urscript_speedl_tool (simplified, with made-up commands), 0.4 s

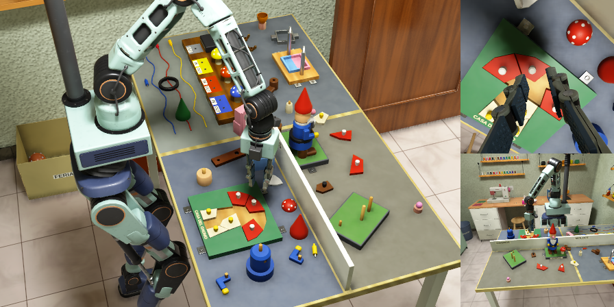R 62 1322 1266, 0 100 0, 95 0 -32, 28. Base. Camera 1441, -1 69 72, 100 2 0

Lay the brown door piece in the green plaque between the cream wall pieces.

speedl(in_tool([0.114, 0.144, -0.100, 0.00, 0.00, 0.00]), a=5)
rq_move(203)
set_base([0.000, 0.000, 0.000])
